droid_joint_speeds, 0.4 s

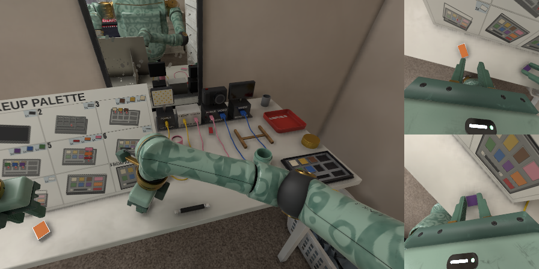R joints 72 8 -67 89 86 -102 -140, 529 60 21, 15 30 -94, 88 -48 -2, 25. L joints 105 64 -94 124 102 -96 -85, 503 279 107, 29 3 -96, 7 -100 -1, 29. Torso joints 205. Base. Camera 211 -21 489, 76 -19 -62, -25 -97 0

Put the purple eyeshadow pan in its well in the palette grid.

[0.20, 0.01, 0.03, 0.10, 0.27, -0.19, 0.19, 1.00, 0.00, 0.00, 0.00, 0.00, 0.00, 0.00, 0.00, 0.74, 0.000, 0.000, 0.000, 0.000]
